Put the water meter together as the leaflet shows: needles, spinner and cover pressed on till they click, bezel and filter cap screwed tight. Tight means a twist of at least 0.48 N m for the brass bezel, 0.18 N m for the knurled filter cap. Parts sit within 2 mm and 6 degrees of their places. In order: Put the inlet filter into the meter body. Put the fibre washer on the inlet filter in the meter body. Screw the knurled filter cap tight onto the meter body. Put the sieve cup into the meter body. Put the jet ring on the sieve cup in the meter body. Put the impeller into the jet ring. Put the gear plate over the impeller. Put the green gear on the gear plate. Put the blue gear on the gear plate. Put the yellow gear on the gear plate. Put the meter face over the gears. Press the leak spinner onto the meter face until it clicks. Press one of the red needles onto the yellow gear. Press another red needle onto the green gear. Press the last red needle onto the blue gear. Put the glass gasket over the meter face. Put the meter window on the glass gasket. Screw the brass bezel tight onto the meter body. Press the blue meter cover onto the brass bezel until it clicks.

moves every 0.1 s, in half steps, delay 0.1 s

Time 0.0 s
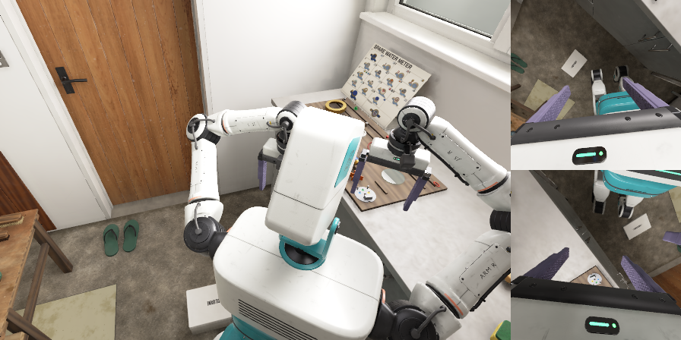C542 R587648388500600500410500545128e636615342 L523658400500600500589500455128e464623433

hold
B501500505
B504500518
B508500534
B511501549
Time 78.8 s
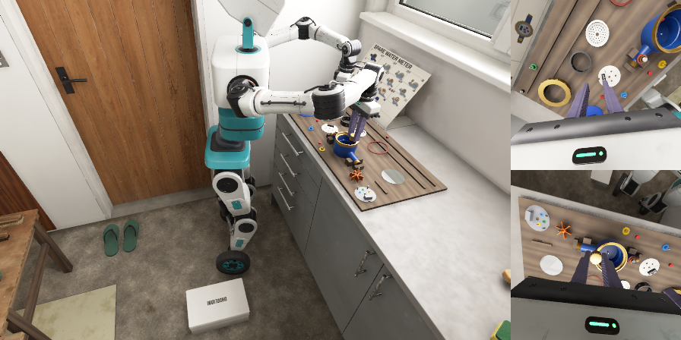C542 R599670493500600499459501591026e552599432 L600673559500600499455499411025e561606621

R477508610503460501500 L523498624500492500500
R478510600501466502500 L522498622500494500500
R481512580500474500500 L520500618502494499500
R489514551502486499500 L521500611
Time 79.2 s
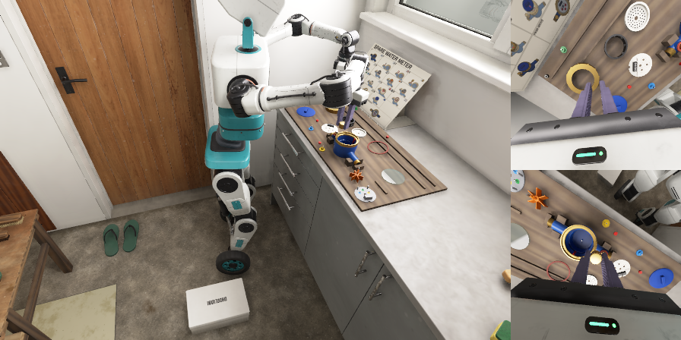C542 R594672516500600499435500576026e560598448 L605673586500600499460499408020e553608638

R495514525502494499500 L517504591503496501500
L510512558
L506512528
L503506510
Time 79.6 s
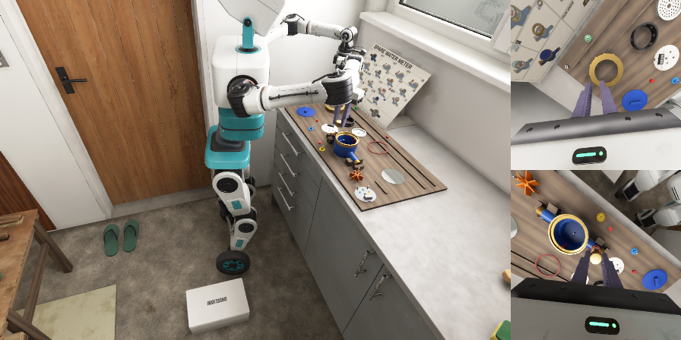C542 R593675521500600500431500572026e562599453 L608674603500600500462500407020e547610646

hold
hold
R500514500
R497530499
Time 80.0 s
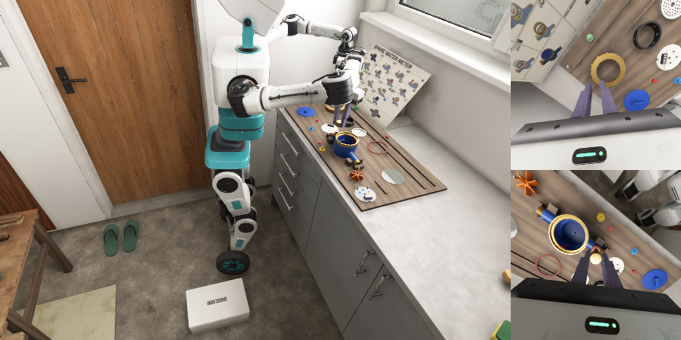C542 R593675521500600500431500573026e562599453 L609675604500600500462500407020e547610646

R497540499 L500500500
R499540498501500502500
R500530500e503508501
R500520500
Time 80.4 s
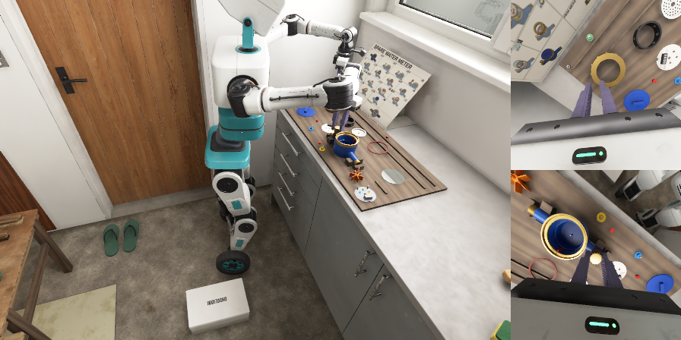C542 R593683521499600500431500572026e563603453 L609675604500600500462500407020e547610646

hold
hold
hold
R500502500500532500500
R500502500500568500500
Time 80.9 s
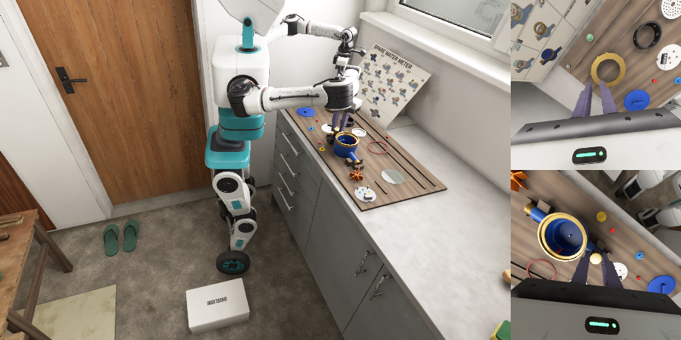C542 R593684521500600500431499573026e563603453 L609675604500600500462500407020e547610646

R500502500500590500500
R500502500500602500500e497482506
R500502500500610500500
R500502500500610500500
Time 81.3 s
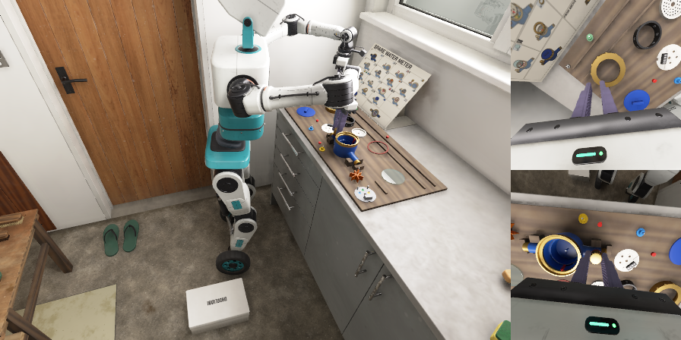C542 R593684521500600501487499599026e563601454 L609675604500600500462500407020e547610646

R500502500500610500500
R500502500500610500500e497482511
R500502500500610500500
R500502500500610500500
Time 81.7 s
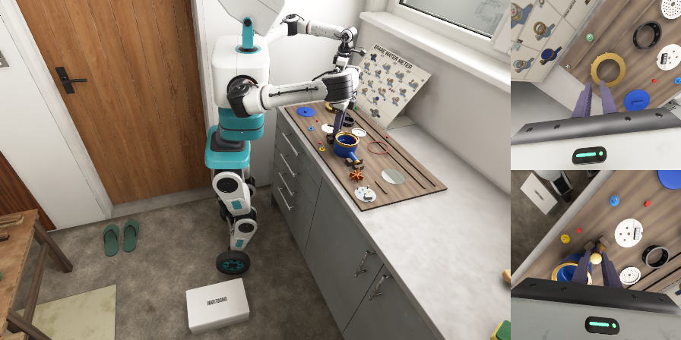C542 R593684521500600500565500576026e562597455 L609675604500600500462500407020e547610646

R500502500500610500500e496478514
R500502500500610500500
R500502500500610500500
R500502500501610502500
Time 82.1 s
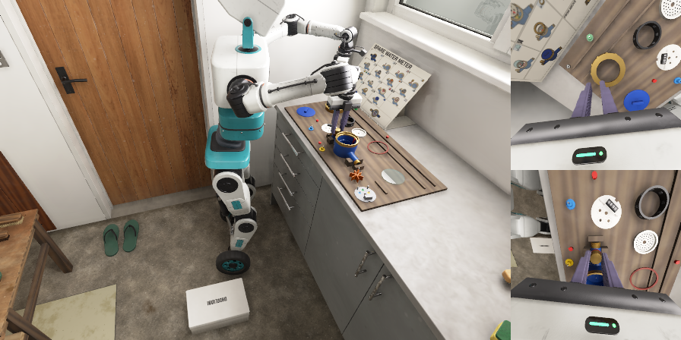C542 R593684521501600500600499504026e561593457 L609675604500600500462500407020e547610646

R500502500501610502500e493476517
R500502500500610500500
R500502500500610500500
R500500500500610500500
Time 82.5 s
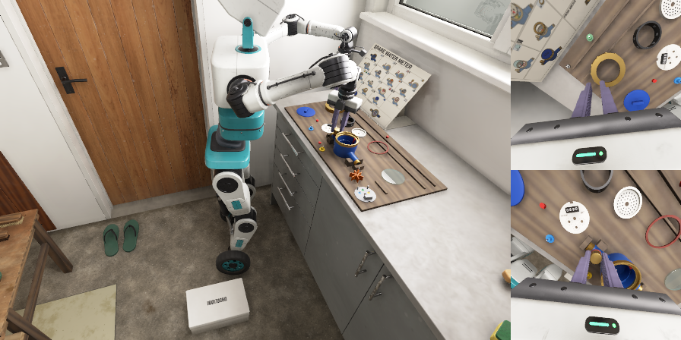C542 R593685521500600500570500429026e560588460 L609675604500600500462500407020e547610646

R500500500500610500500e497490511
R500500500500610500500
R500500500500610500500e501500502
R500500500500610500500
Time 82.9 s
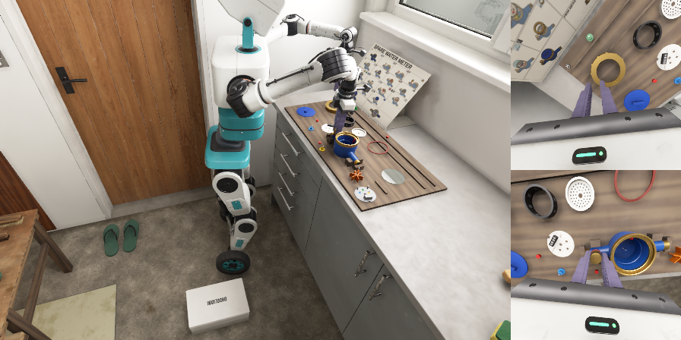C542 R593685521500600500495500400026e558584463 L609675604500600500462500407020e547610646

R500500500501610502500e502502499
R499500498500610500500e500502500
R499500498500610500500e499500498
R499500498501608502500
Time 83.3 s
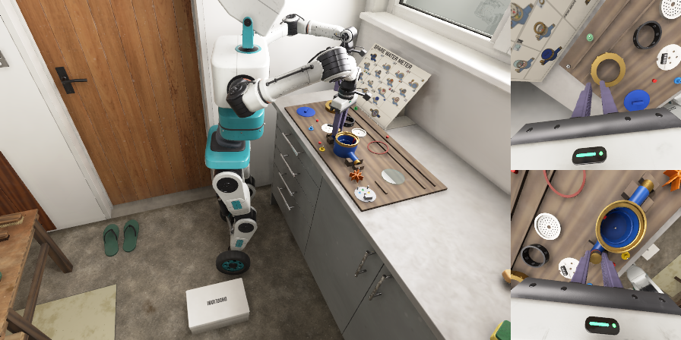C542 R593685521500600500423500437026e558584463 L609675604500600500462500407020e547610646

R500500500500596500500
R500500500498580501500
R500500500498548501500
hold
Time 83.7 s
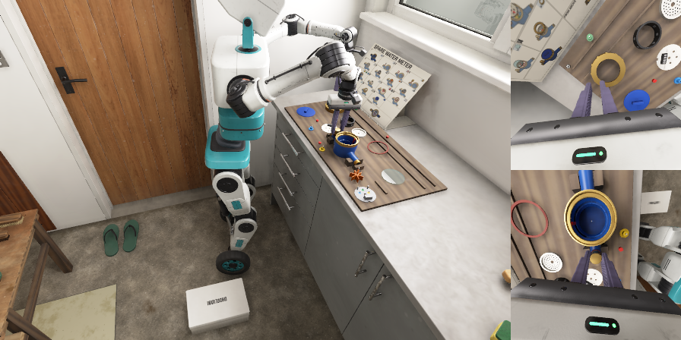C542 R593685521500600500400500503026e557582465 L609675604500600500462500407020e547610646

hold
hold
R499500498500500500510
R499500498500500500506
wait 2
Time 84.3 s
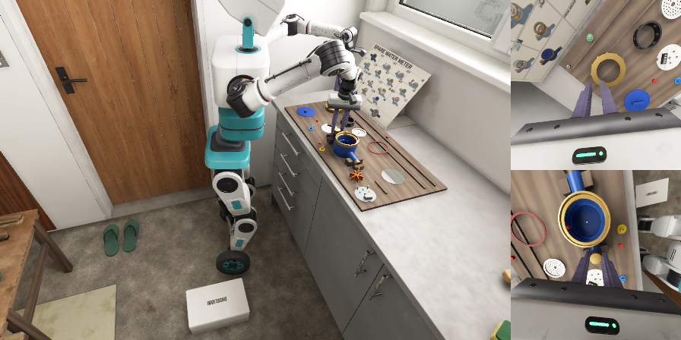C542 R593685521500600500401500511026e557581466 L609675604500600500462500407020e547610646

hold
hold
R501500502500484500500
R501500502500456500500
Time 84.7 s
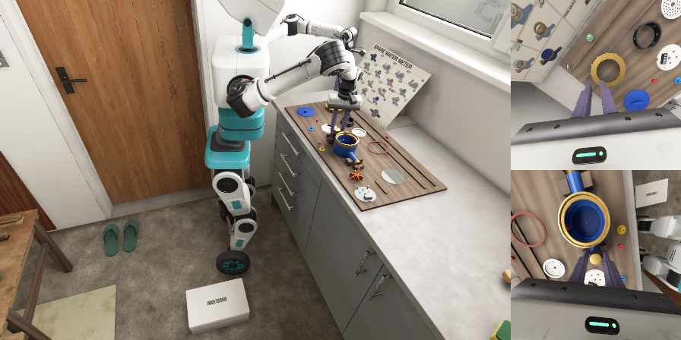C542 R593685521500600500400500509032e557581466 L609675604500600500462500407020e547610646

R500500500500428500500
R502500499500406500500
R500500500500394500500
R501500502500390500500
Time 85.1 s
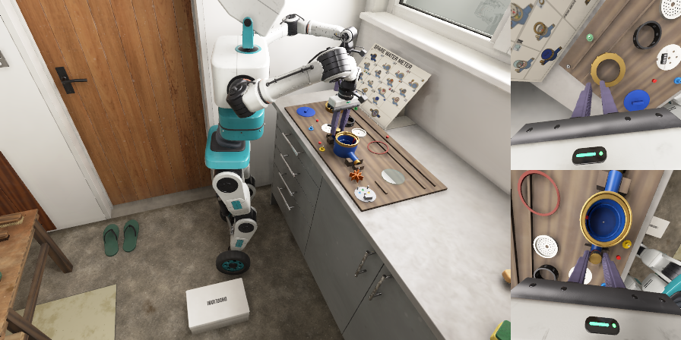C542 R593685521500600500412500452032e559585463 L609675604500600500462500407020e547610646

R501500502500390500500
R500500500500390500500
R500500500500390500500
R500500500500390500500
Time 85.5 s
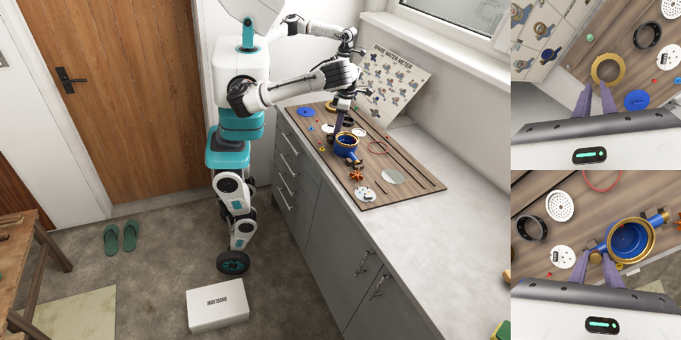C542 R593685521500600500476500403032e561591459 L609675604500600500462500407020e547610646

R500500500500390500500e504516491
R500500500500390500500
R500502500500390500500
R500502500501392502500
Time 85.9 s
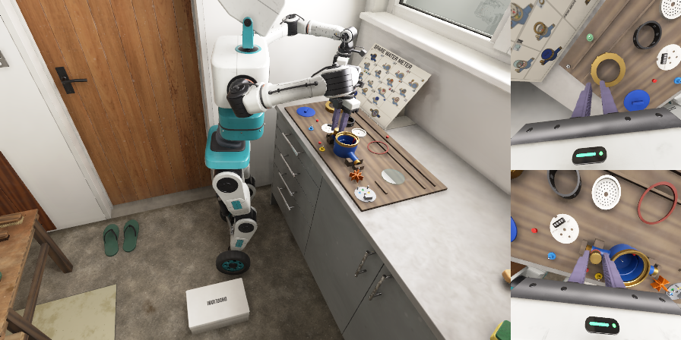C542 R593685521500600499556500417032e562595457 L609675604500600500462500407020e547610646

R500500500501392502500
R500500500500390500500e502510495
R498500501500390500500
R500500500500390500500
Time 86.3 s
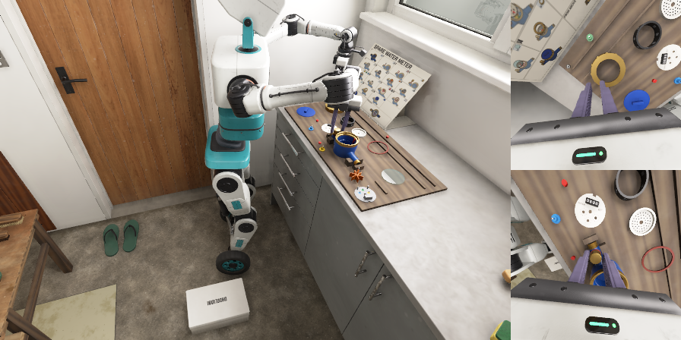C542 R593685521500600500599500485032e563599455 L609675604500600500462500407020e547610646

R500500500500390500500
R500500500500390500500
R500500500500390500500e502512495
R498500501500390500500
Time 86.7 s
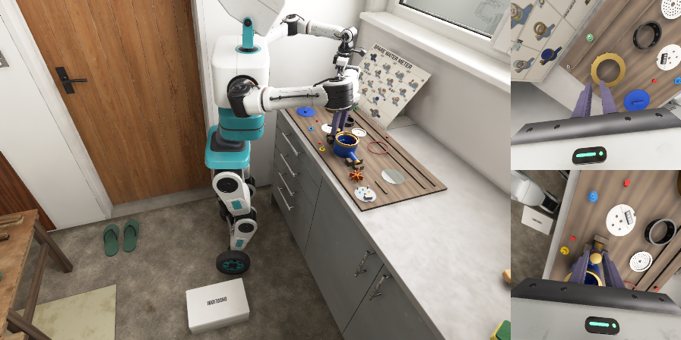C542 R593685521500600500578500563032e564603453 L609675604500600500462500407020e547610646

R500500500500400500500
R502500499500416500500
R500500500500442500484
R500500500500474500500
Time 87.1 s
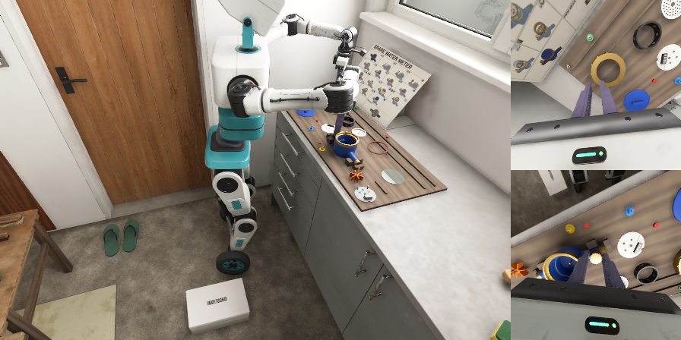C542 R593685521500600500520500598032e564606452 L609675604500600500462500407020e547610646

hold
R500500500500500500500
hold
hold
R500500500500522500500e499492503
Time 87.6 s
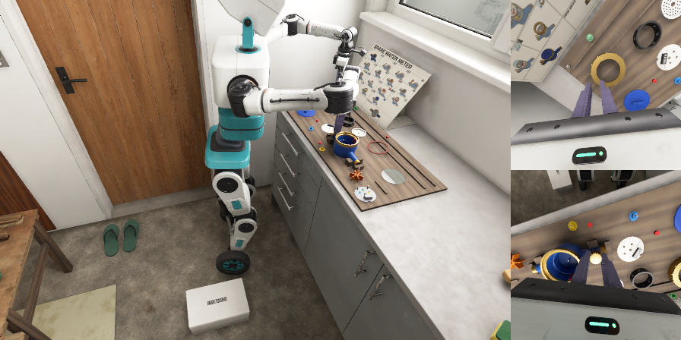C542 R593685521500600500513499599026e564606452 L609675604500600500462500407020e547610646

R500500500500558500500
R500500500500588500500
R500500500500602500500
R500500500500608500500e497480506
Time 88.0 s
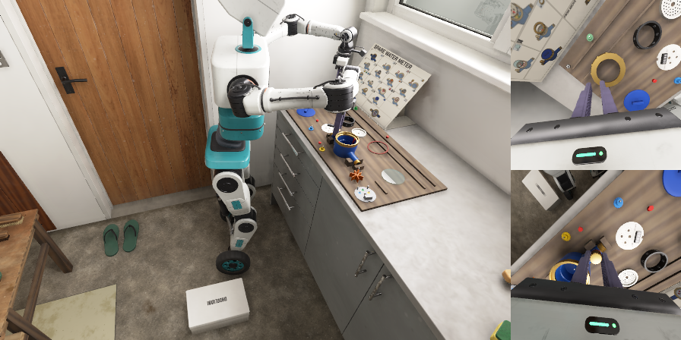C542 R593685521500600500558500581026e564604453 L609675604500600500462500407020e547610646

R500500500500610500500
R500500500500610500500
R500500500500610500500
R500500500501610502500
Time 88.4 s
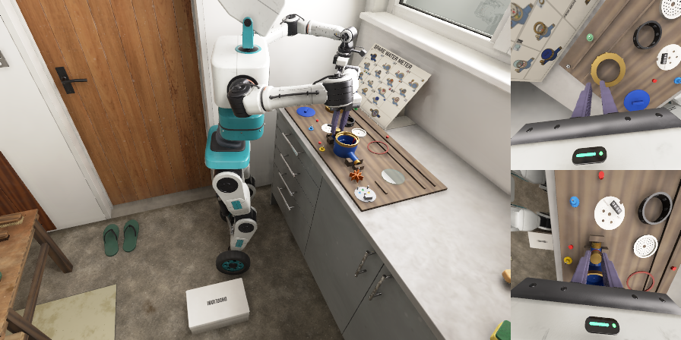C542 R593685521500600500599500513026e563601454 L609675604500600500462500407020e547610646

R500500500501610502500e496482505
R499500498500610500500
R499500498500610500500
R499500498500610500500
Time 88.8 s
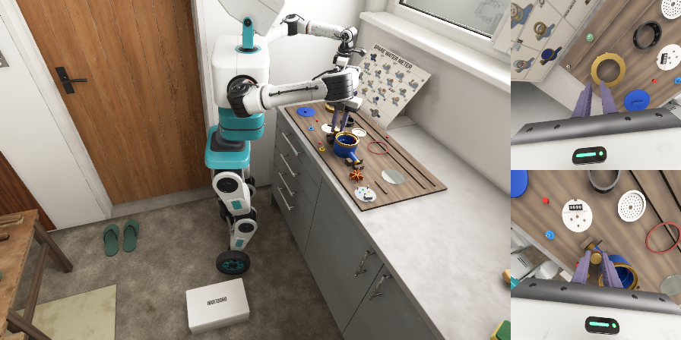C542 R593685521500600500576500435026e562598455 L609675604500600500462500407020e547610646

R500500500500610500500e495478512
R500500500500610500500
R500500500500610500500
R500500500500610500500
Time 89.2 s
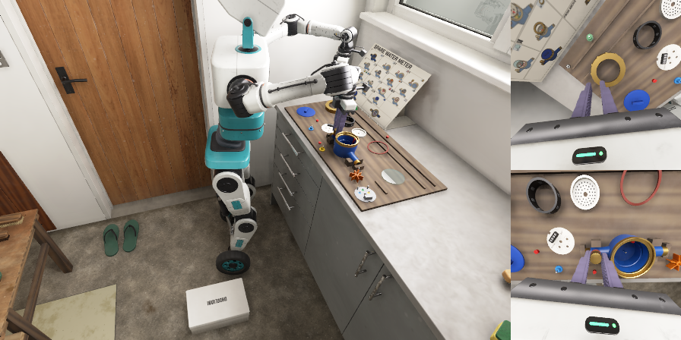C542 R593685521500600500503500400026e561593457 L609675604500600500462500407020e547610646

R500500500500610500500e491474514
R500500500500610500500
R498500501500610500500
R498500501500610500500
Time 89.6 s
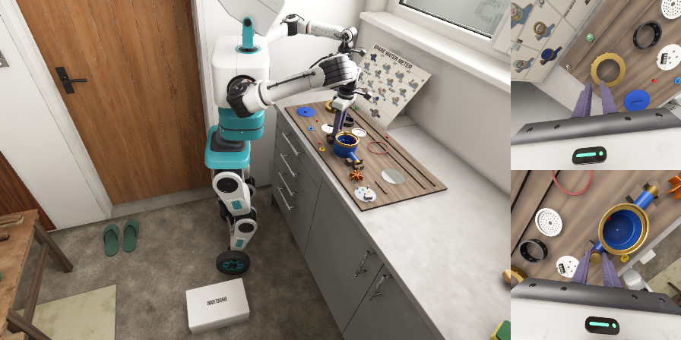C542 R593685521500600500428500430026e560589460 L609675604500600500462500407020e547610646

R500500500500610500500
R500500500500606500500
R500500500500600500500e487472523
R500500500500574500500
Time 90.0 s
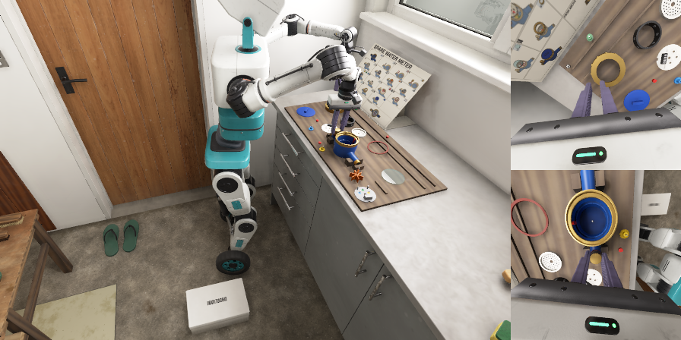C542 R593685521500600500400500504026e558584464 L609675604500600500462500407020e547610646

R500500500500534500500
hold
hold
R500500500500500500500
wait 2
R500500500500500500510
R500500500500500500506
hold
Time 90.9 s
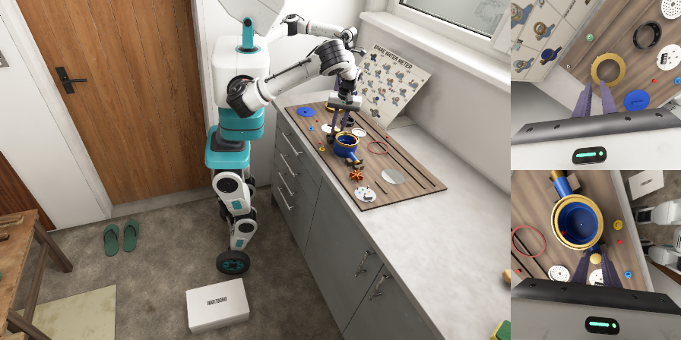C542 R593685521500600500404500528026e557581466 L609675604500600500462500407020e547610646

hold
hold
hold
R500500500500478500500
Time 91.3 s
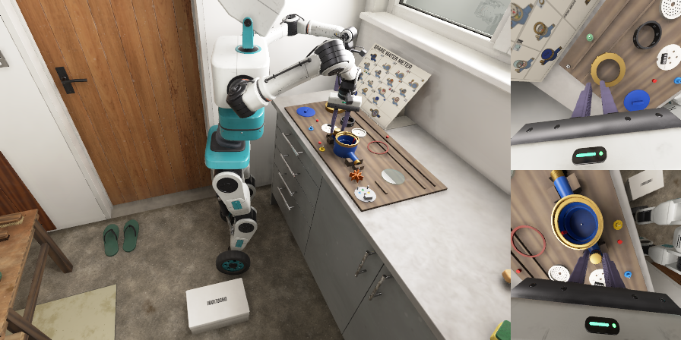C542 R593685521500600500404500528032e557581466 L609675604500600500462500407020e547610646

R500500500500442500500
R500500500500414500500
R500500500500398500500
R500500500500392500500
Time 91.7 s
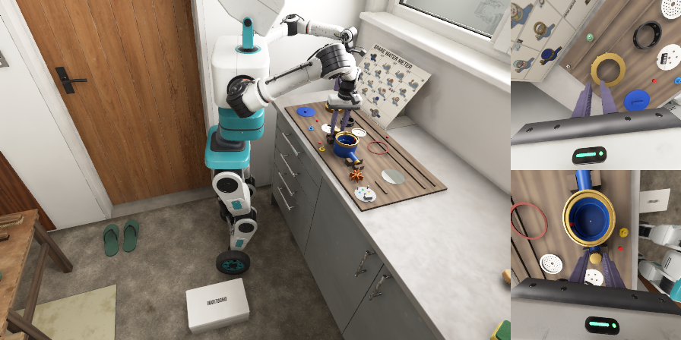C542 R593685521500600500401500490032e558583464 L609675604500600500462500407020e547610646

R500500500500390500500
R500500500500390500500
R500500500500390500500
R500500500500390500500
